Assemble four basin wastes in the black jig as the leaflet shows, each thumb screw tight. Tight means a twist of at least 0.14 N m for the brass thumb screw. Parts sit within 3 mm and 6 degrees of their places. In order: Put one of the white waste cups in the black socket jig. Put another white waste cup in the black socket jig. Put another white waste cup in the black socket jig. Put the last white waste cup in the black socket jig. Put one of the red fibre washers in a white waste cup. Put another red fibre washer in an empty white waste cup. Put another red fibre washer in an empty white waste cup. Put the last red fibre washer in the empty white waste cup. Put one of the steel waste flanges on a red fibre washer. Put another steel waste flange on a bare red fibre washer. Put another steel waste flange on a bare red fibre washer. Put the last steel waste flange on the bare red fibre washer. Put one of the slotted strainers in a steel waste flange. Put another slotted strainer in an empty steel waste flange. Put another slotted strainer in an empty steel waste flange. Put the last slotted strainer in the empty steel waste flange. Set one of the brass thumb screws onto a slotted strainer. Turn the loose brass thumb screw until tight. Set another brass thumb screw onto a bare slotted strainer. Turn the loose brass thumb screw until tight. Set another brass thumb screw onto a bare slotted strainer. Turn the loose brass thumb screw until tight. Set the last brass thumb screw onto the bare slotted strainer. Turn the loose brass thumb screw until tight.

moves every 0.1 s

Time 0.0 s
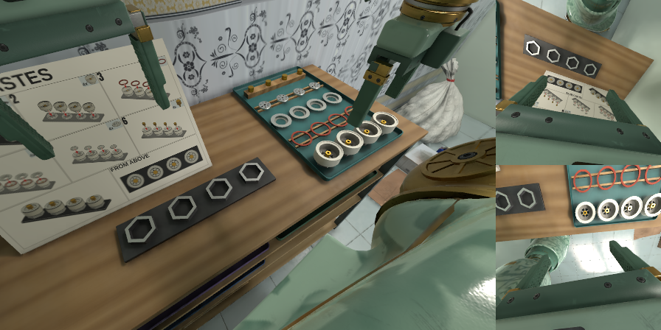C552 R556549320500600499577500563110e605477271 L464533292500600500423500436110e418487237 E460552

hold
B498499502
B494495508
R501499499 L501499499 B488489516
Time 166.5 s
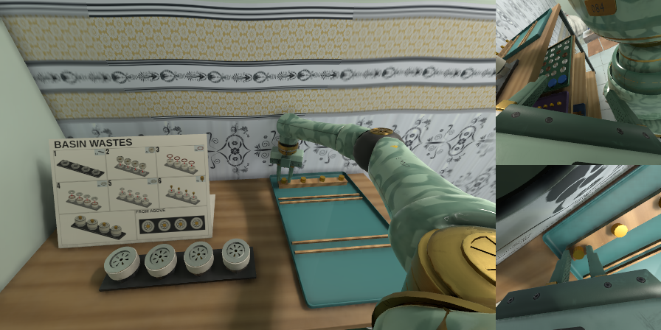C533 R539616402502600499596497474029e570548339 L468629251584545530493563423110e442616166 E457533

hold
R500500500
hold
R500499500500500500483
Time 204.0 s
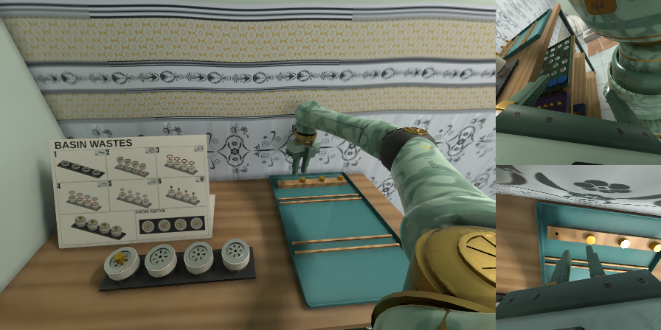C533 R553607401501600498591500542029e580546335 L468629251584545530493563423110e441616166 E457533

R515511511
R506505505
R501501501501500499500
hold
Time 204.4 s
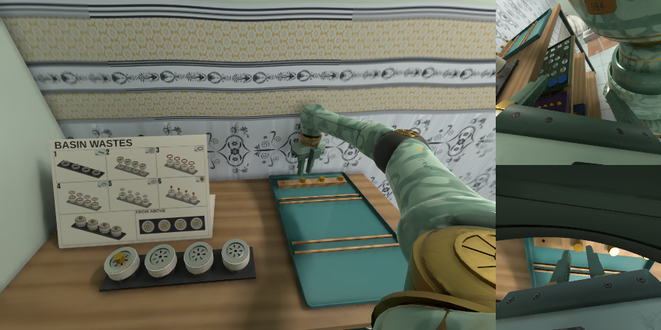C533 R557609404502600498591499542029e579547336 L468629251584545530493563423110e441616166 E457533

hold
R500509499
R500517499
R500517499
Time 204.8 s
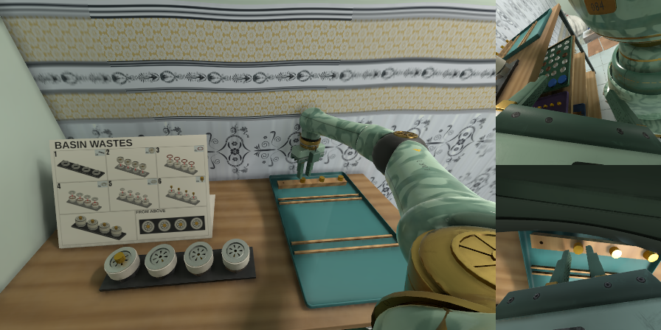C533 R557613404502600499591498542029e578549336 L468629251584545530493563423110e441616166 E457533

R500513500
R500507500
hold
hold
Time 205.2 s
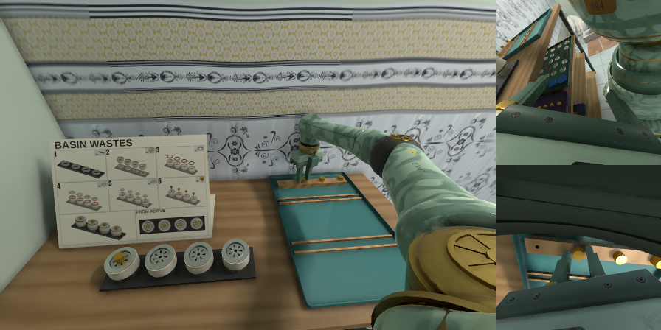C533 R557617404503600499591498542029e577550336 L468629251584545530493563423110e441616166 E457533

R500499499500500500484
hold
hold
hold
R501499500501500500492
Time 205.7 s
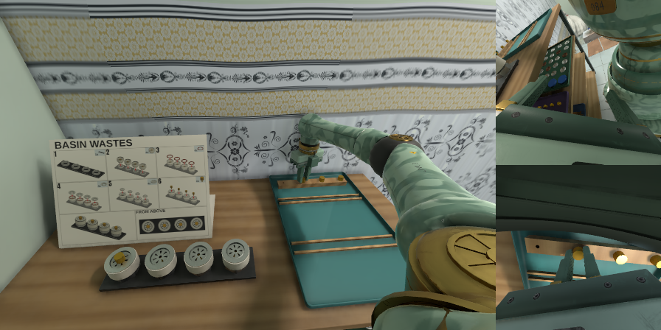C533 R557617403503600499591498542019e578550336 L468629251584545530493563423110e441616166 E457533

hold
hold
hold
R499489499499500500500
